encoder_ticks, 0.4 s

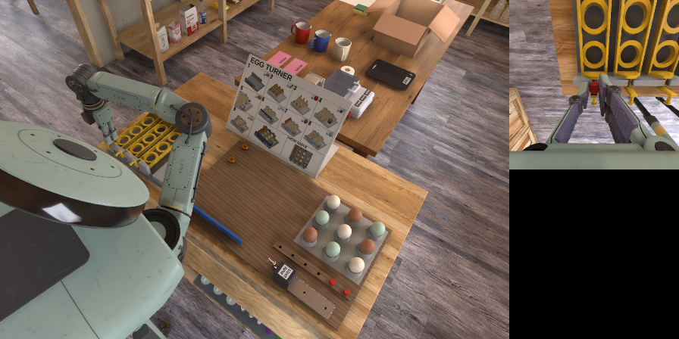R joints -30 110 -85 90 -70 95 110, 344 521 97, 1 0 -100, 20 -98 0, 16. Torso joints 619. Base. Camera 144 -388 985, 44 41 -80, 73 -68 4
1708,3300,1076,3070,1250,3124,3294,16,619,0,0,2048

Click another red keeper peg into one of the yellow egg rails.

1707,3294,1070,3074,1245,3117,3297,0,619,0,0,2048
